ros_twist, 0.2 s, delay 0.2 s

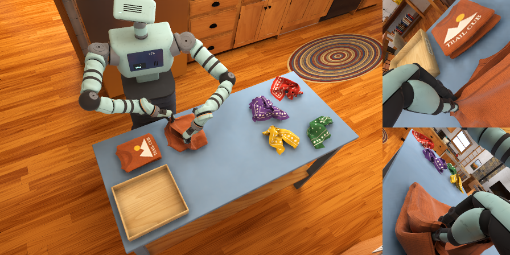R 337 76 906, 10 30 -95, 28 91 31, 0, tips 15 30 106, 20 43 106, 5 39 106. L 508 129 934, -3 9 -100, -35 93 9, 0, tips 12 -34 106, 17 -43 106, 4 -38 104. Base. Camera 1192 -81 2098, -54 18 -82, 27 96 3

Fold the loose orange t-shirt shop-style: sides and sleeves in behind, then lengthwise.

right_twist: {linear: {x: 0.006, y: -0.046, z: -0.047}, angular: {x: 0.26, y: -0.09, z: -0.13}}
right_gripper: {position: 0.000}
right_thumb: {thumb_x: 0.000, thumb_y: 0.000, thumb_z: 0.000}
right_index: {index_x: 0.000, index_y: 0.000, index_z: 0.000}
right_middle: {middle_x: 0.000, middle_y: 0.000, middle_z: 0.000}
left_twist: {linear: {x: -0.003, y: -0.013, z: -0.003}, angular: {x: 0.00, y: 0.00, z: 0.00}}
left_gripper: {position: 0.000}
left_thumb: {thumb_x: 0.000, thumb_y: 0.000, thumb_z: 0.000}
left_index: {index_x: 0.000, index_y: 0.000, index_z: 0.000}
left_middle: {middle_x: 0.000, middle_y: 0.000, middle_z: 0.000}
cmd_vel: {linear: {x: 0.000, y: 0.000}, angular: {z: 0.00}}
